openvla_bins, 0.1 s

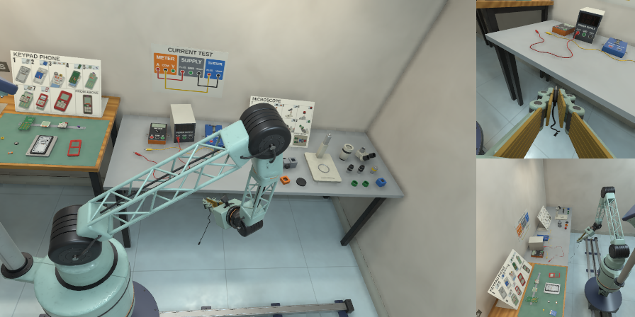R -146 214 1437, -55 -11 82, 81 -32 50, 11. Base. Camera 1940, 17 -71 -69

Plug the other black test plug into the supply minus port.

136 116 116 129 129 131 0 128 128 128
